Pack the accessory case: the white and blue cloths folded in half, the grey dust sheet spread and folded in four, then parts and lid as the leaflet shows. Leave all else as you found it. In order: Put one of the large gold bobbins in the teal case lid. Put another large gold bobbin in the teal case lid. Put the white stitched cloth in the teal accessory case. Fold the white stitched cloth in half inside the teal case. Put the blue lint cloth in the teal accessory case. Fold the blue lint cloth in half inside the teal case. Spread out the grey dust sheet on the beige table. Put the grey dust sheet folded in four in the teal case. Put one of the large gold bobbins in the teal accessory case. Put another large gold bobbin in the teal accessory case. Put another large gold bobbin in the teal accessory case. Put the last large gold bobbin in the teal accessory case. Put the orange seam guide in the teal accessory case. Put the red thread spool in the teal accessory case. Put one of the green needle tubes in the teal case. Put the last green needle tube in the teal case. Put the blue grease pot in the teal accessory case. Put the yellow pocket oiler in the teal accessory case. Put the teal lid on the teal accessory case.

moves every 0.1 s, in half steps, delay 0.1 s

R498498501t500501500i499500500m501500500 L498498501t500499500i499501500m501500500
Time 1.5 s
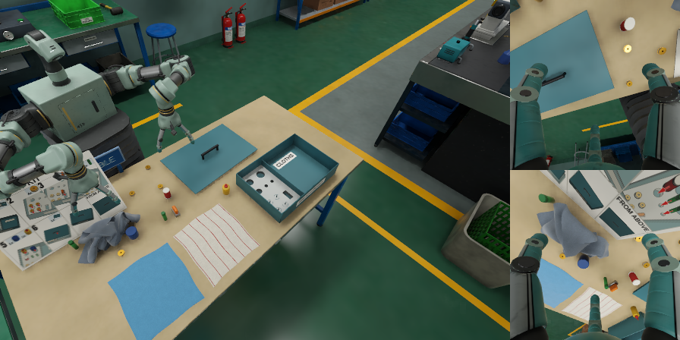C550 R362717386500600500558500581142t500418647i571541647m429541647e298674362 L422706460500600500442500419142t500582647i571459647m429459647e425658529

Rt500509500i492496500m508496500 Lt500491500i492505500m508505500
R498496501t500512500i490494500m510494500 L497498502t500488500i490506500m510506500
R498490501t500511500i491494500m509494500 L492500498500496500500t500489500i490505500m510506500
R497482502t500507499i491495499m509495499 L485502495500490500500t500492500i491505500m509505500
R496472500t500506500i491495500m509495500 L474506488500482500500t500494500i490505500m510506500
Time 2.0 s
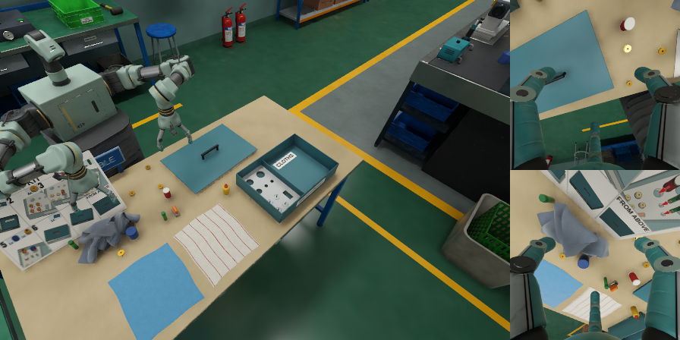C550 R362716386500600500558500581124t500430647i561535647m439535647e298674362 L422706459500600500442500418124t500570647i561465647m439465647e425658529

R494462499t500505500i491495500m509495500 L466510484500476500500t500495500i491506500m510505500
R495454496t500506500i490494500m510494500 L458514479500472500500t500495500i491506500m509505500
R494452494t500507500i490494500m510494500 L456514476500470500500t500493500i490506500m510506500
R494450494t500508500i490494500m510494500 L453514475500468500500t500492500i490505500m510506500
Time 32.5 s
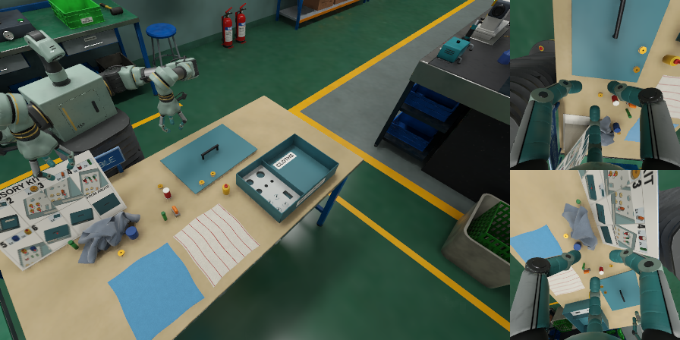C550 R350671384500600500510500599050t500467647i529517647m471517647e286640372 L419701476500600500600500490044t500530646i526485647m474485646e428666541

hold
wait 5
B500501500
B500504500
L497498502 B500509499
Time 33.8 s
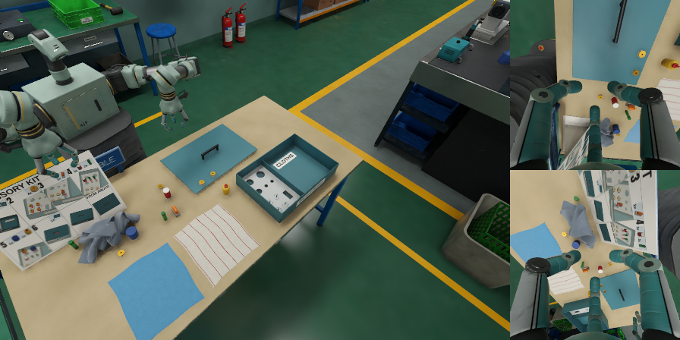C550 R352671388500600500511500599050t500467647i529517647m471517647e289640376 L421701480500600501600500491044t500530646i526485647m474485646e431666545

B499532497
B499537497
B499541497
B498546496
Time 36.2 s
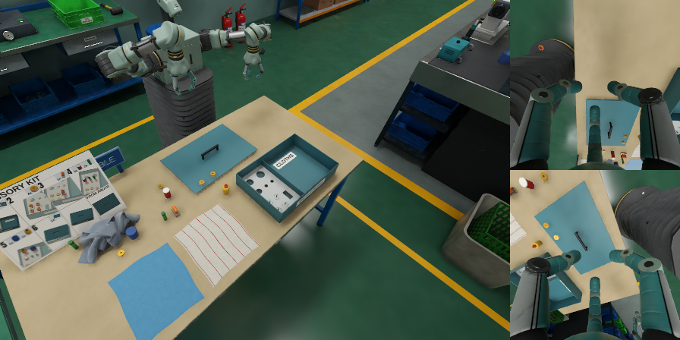C550 R431671506500600500520500598050t500467647i529517647m471517647e366640500 L508701591500600500598500481044t500530646i526485647m474485646e523666655

B497575494
B497573493
B497571494
B498569494
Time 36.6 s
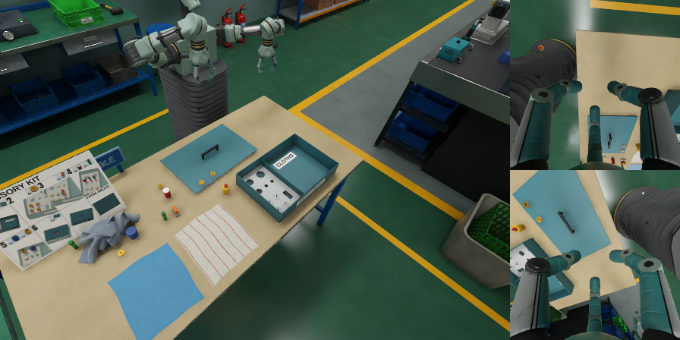C550 R449671530500600500521500598050t500467647i529517647m471517647e384640524 L527701613500600500598500480044t500530646i526485647m474485646e543666677

B498567494
B498564494
B498561495
B498557496
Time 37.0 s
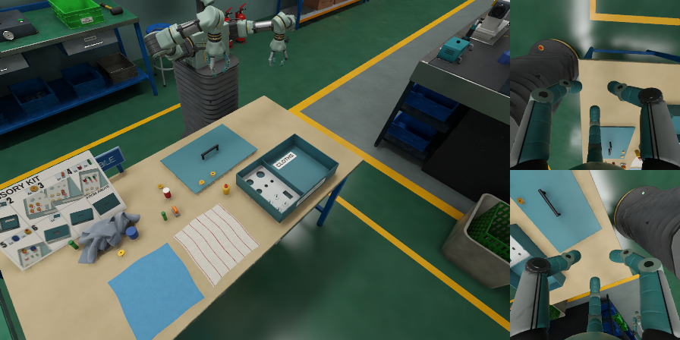C550 R464671550500600500523500597050t500467647i529517647m471517647e399640546 L544701632500600500598500478044t500530646i526485647m474485646e561666696

B498554496
B498550496
B499546496
B499542496
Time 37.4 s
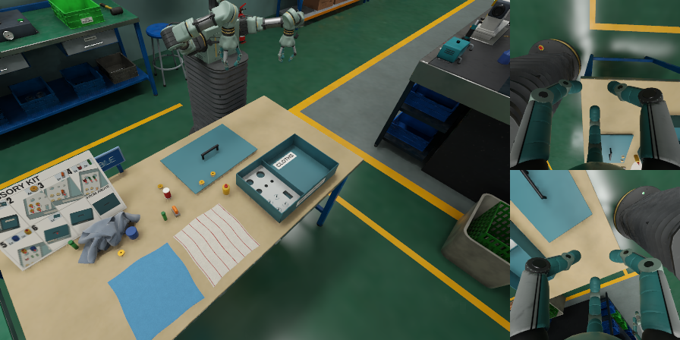C550 R477671567500600500524500597050t500467647i529517647m471517647e412640563 L558701648500600500597500477044t500530646i526485647m474485646e576666711

B499538496
B498533497
B499528498
B499524498
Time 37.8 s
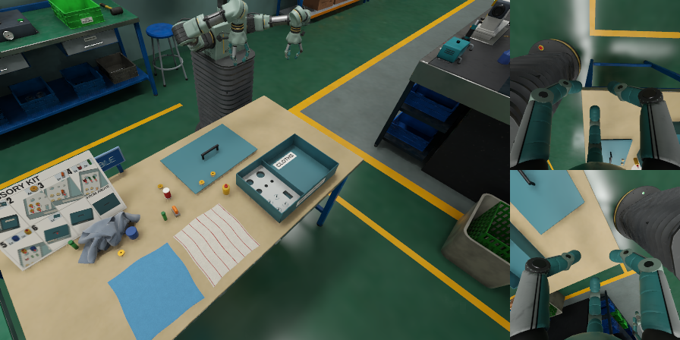C550 R487671578500600500525500597050t500467647i529517647m471517647e422640575 L569701658500600500597500476044t500530646i526485647m474485646e587666721

B499520498
B499515499
B500509499
B500504500
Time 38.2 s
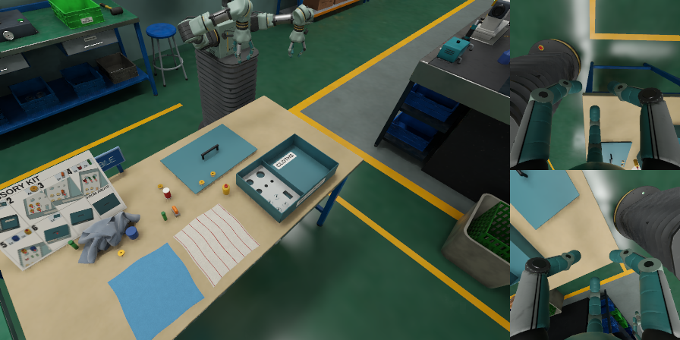C550 R492671584500600500526500597050t500467647i529517647m471517647e427640581 L574701664500600500597500475044t500530646i526485647m474485646e593666727

hold
hold
hold
hold
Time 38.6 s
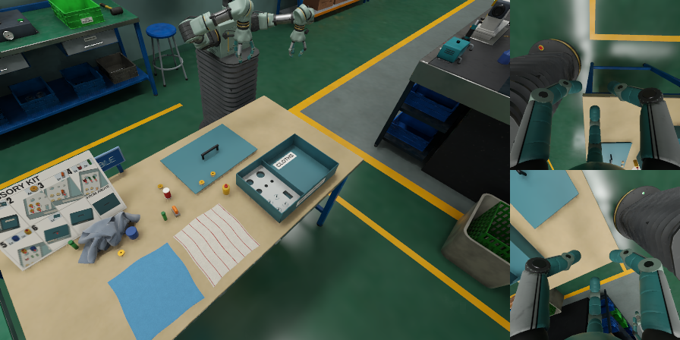C550 R492671584500600500526500597050t500467647i529517647m471517647e427640582 L574701664500600500597500475044t500530646i526485647m474485646e593666728

hold
hold
B500503496
B500508489
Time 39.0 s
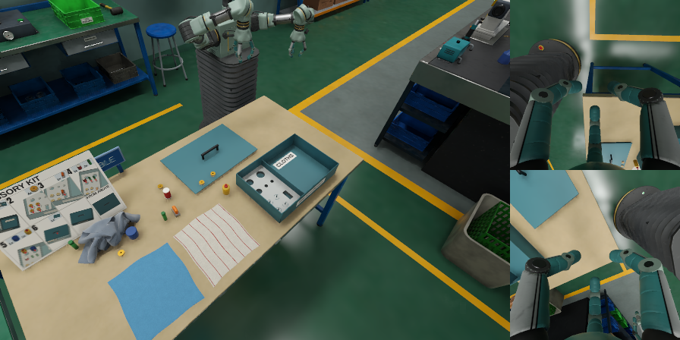C550 R492671585500600500526500597050t500467647i529517647m471517647e427640582 L575701665500600500597500475044t500530646i526485647m474485646e593666728

B500513481
B501517474
B501522467
B501527460
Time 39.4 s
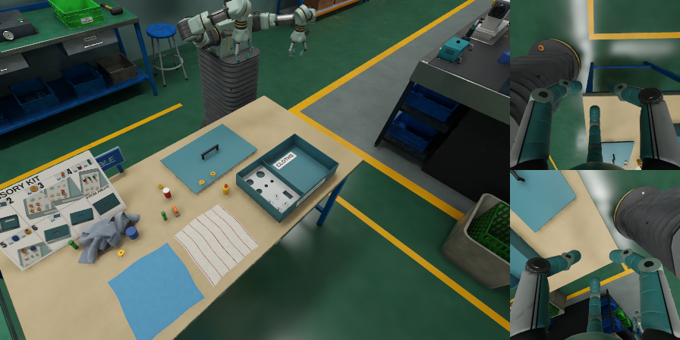C550 R489671586500600500530500595050t500467647i529517647m471517647e425640587 L575701662501600500596500471044t500530646i526485647m474485646e597666724

B501532454
B502536448
B502540442
B502543436
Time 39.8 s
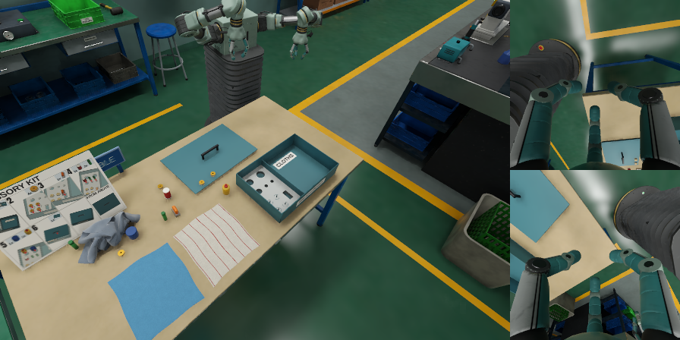C550 R483671592501600500542500591050t500467647i529517647m471517647e419640600 L578701656501600500591500459044t500530646i526485647m474485646e608666715

B503547431
B504550426
B504553422
B504555419
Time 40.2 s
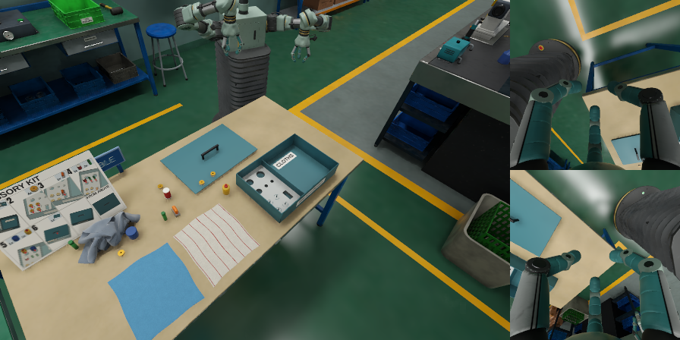C550 R475671601501600500558500581050t500467647i529517647m471517647e414640622 L580701647501600500582500442044t500530646i526485647m474485646e621666699

B504557416
B505559413
B505560411
B505561410
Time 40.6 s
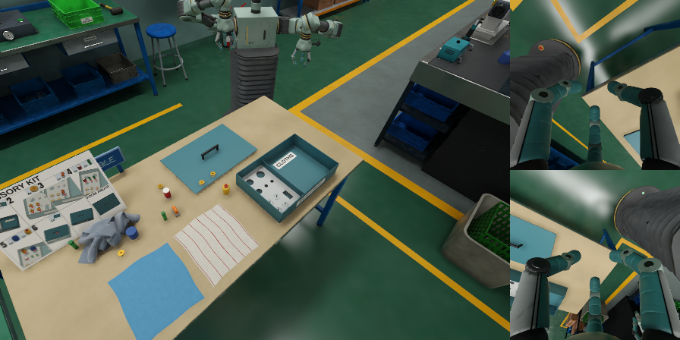C550 R467671615500600500576500565050t500467647i529517647m471517647e413640650 L581701634501600500566500425044t500530646i526485647m474485646e632666675

B505561410
B505561410
B505561410
B505561411
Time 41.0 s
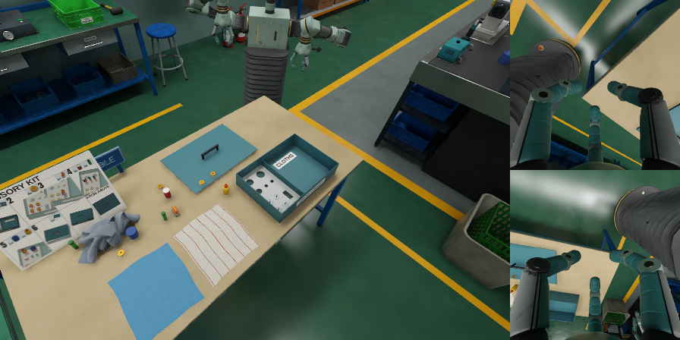C550 R464671631500600500590500544050t500467647i529517647m471517647e419640678 L578701621500600500545500411044t500530646i526485647m474485646e638666648

B505559413
B505557415
B505555418
B504554421
